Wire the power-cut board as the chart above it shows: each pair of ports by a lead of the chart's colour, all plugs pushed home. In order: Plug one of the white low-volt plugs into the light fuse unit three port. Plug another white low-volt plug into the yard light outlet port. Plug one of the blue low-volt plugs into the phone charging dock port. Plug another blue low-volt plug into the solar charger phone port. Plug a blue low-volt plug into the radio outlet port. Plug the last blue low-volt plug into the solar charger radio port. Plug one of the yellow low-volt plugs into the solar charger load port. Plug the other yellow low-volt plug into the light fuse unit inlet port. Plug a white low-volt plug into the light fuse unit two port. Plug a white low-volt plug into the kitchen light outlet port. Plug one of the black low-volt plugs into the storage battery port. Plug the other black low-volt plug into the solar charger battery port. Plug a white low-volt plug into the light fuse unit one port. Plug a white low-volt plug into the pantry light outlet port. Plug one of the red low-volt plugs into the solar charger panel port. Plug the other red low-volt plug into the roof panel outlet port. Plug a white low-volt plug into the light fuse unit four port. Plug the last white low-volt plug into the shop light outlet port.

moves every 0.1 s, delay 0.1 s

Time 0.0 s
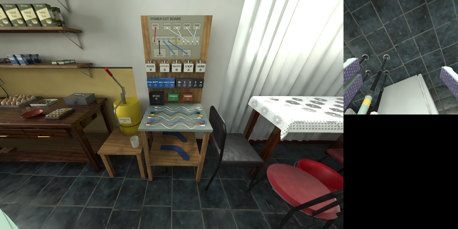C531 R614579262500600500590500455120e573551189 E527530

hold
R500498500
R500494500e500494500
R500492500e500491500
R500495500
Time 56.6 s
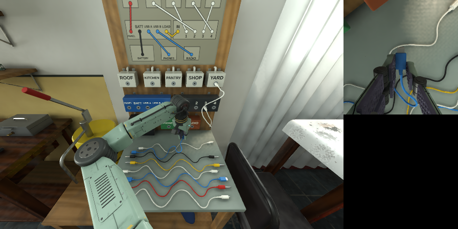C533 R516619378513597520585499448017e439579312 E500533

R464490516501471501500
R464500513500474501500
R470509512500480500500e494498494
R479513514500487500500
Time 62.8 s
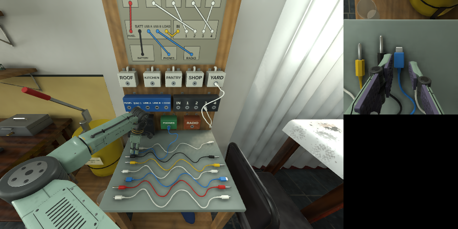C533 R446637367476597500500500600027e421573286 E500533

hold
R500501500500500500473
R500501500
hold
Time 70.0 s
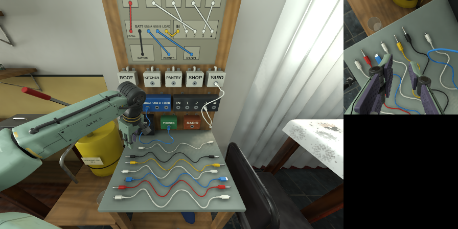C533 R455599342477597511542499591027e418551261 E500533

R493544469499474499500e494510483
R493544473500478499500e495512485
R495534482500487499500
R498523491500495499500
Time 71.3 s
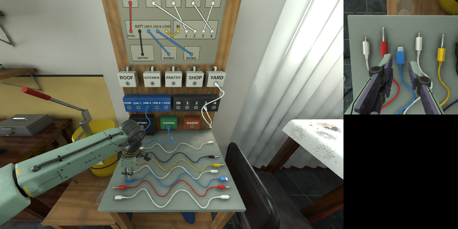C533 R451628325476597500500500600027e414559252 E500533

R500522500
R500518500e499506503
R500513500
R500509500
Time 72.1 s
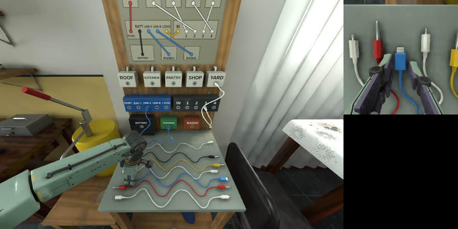C533 R451639325476597500500500600026e413564254 E500533

hold
hold
hold
hold
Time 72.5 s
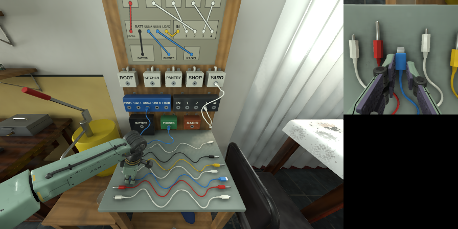C533 R451640325476597500500500600017e413564254 E500533

hold
R500499500
R501492500
R504482501
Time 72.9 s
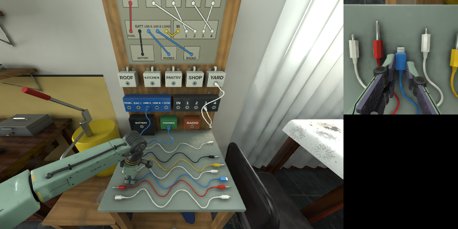C533 R451639325476597500500500600017e413564254 E500533

R511473505
R521469511500502500500e507482518
R535474518500510500500e510484532
R545482522500518500500e512490542
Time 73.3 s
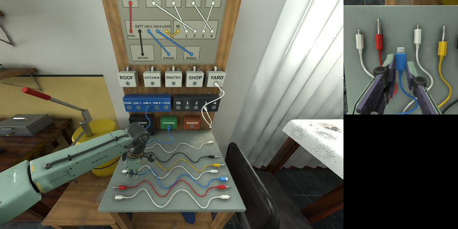C533 R456629328476597501501500600017e415559258 E500533

R552490526500524500500e514495548
R553495528500528500500e517498549
R552496530500529499500
R549494534500530499500
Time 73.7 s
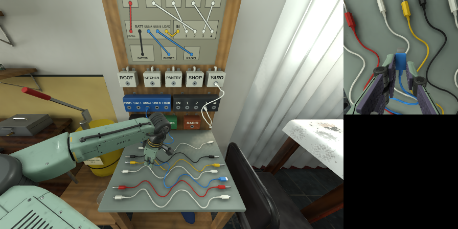C533 R477624338477597508534500594017e421556278 E500533

R542493541501529499500
R537491547501530499500e523504537
R534491547501529500500e524502533
R536491547501529500500e526504533
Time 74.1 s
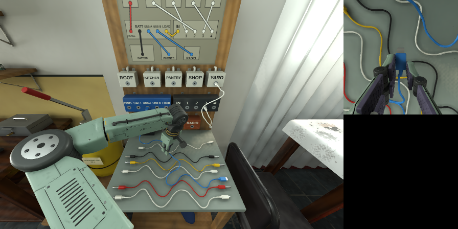C533 R496621356483597516571500571017e431558296 E500533

R541493542501529500500e527507532
R545494538501529499500e530506531
R547496533501528499500
R547498531501527500500
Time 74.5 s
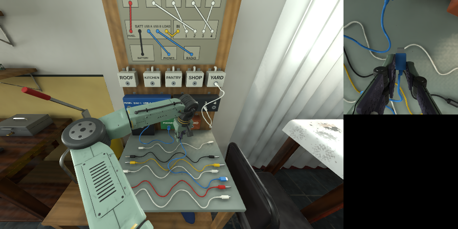C533 R514617374492597522594500534017e444560311 E500533

R541501529501521500500
R532504527501514500500
R520507524501507499500e522505514
R512508521
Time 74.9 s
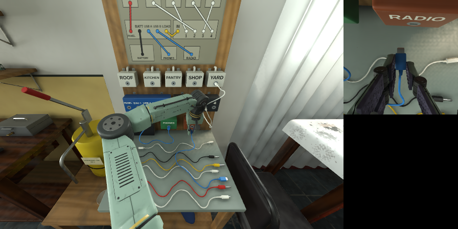C533 R532617386499597523600501503017e457564322 E500533

R504506516
R500505510
R499502505
hold
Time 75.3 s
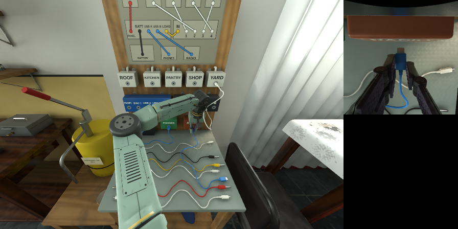C533 R535620393500597524600500501017e462565325 E500533

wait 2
R500500500
R500500501
R500501504
R500501505500501500500
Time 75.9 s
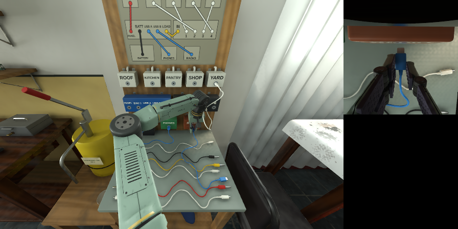C533 R535620394500597524600500501017e463566325 E500533

R500501506
R500500505
R500501506
R499502507501500500500
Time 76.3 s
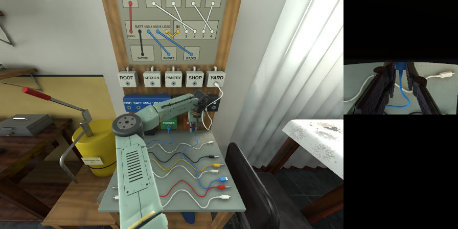C533 R535620396500597524600500500017e464566326 E500533

R500502507502500500500
R500502508
R500502510
R500502509
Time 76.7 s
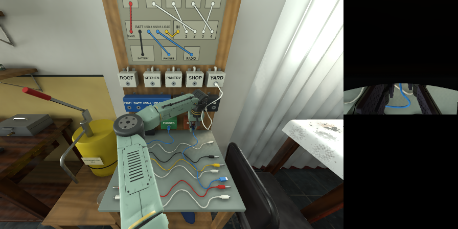C533 R535620398500597524600500500017e465567327 E500533

hold
hold
hold
R500502507502500500500
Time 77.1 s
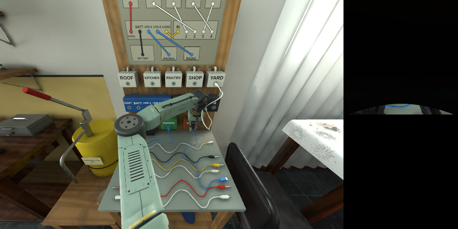C533 R535620398500597524600500500017e465567327 E500533

hold
hold
hold
hold
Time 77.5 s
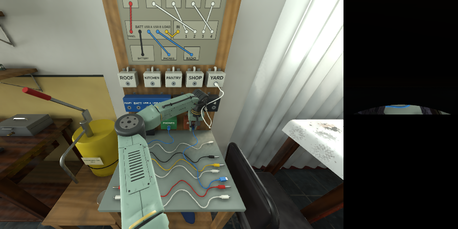C533 R536620398500597524600500500017e465567327 E500533

hold
hold
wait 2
R500502503
R500502501502500500510
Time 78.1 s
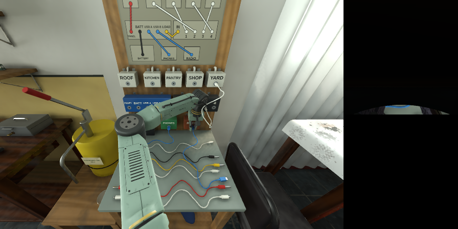C533 R535620398500597524600500500017e466567327 E500533

R500502500
hold
hold
R500499499
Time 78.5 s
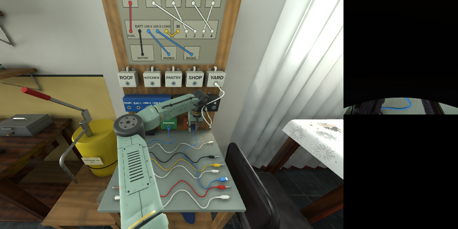C533 R535621398500597525600500500027e465567327 E500533

R499492496e497493497
R498483493e495489495
R495473491500503500500e493485493
R491469488500506500500
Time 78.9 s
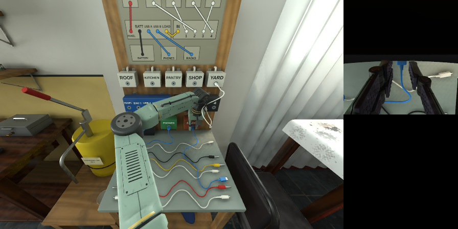C533 R535616396500597526600500499027e464564326 E500533

R488475481500511500500
R489487474500515500500
R494496462499521500500e472501483
R500500451499526500500e471504482
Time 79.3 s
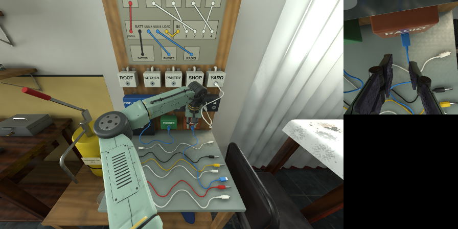C533 R530607386505596526598500481027e455560320 E500533

R505503445499529500500e473508483
R509505443499530500500e478511486
R514507444498531500500e485512491
R520509448498530501500e493512498
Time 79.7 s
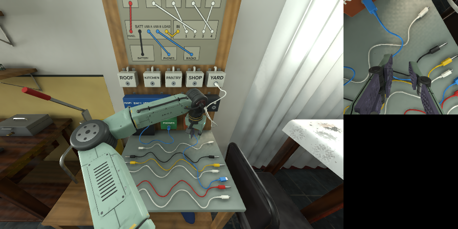C533 R533608363515597521581500441027e444563313 E500533

R529512456499530501500e506512508
R538515461499530500500e516513516
R540516461499530500500e521513519
R537516459499530500500e521512518
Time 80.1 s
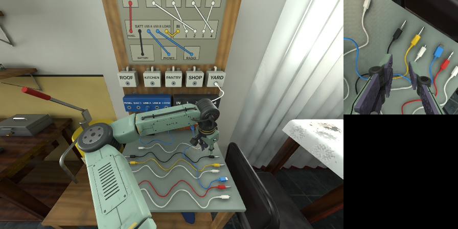C533 R546613344522597512548501412027e445568315 E500533

R531518460499526500500
R525519465499520500500
R516519476499512500500
R509517487500505500500
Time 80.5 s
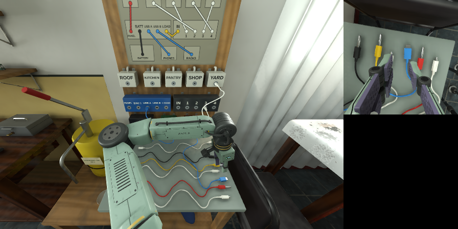C533 R559621328524597504514500401027e454573322 E500533

R503510495
hold
hold
hold
R500507500
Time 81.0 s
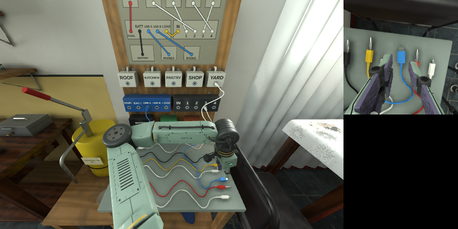C533 R560625326524597503512500401027e456575323 E500533

R500515500
R500522500e498510500
R500524500e499510500
R500522500e499509500
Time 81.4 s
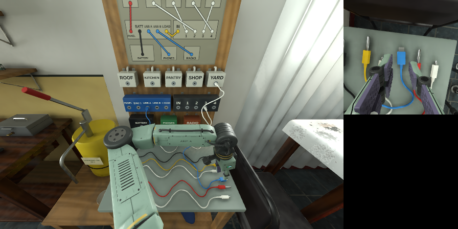C533 R560630326524597503512500401027e456578324 E500533

R500518500e499508500
R499513500e498507499
R499509500e499505500
hold
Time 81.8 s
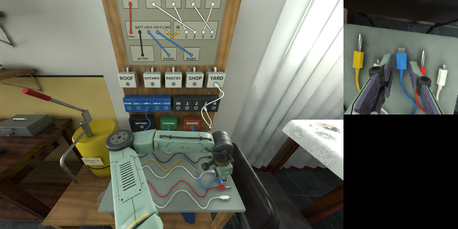C533 R560638326524597503512500401027e455582324 E500533

R501501500500500500473
hold
hold
hold
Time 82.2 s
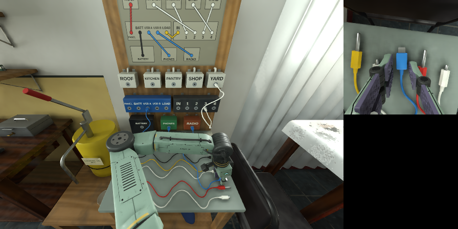C533 R560641326524597503512500401024e455584324 E500533

R500500499
hold
hold
hold
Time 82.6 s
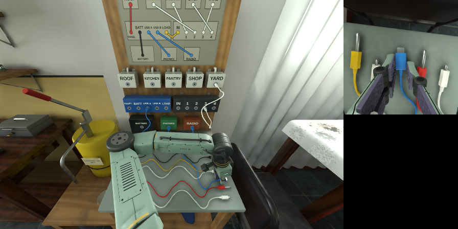C533 R560641326524597503512500401017e455584324 E500533

R500499500
R499491501
R496481504
R487472512500498500500e487485492
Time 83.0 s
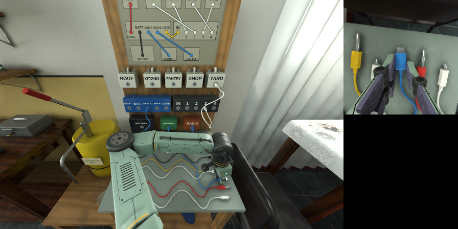C533 R560639326524597503512500401017e455583323 E500533

R478467521500495500500e481484487
R469468530499487500500e475485482
R462474535499480500500
R457480538500476500500
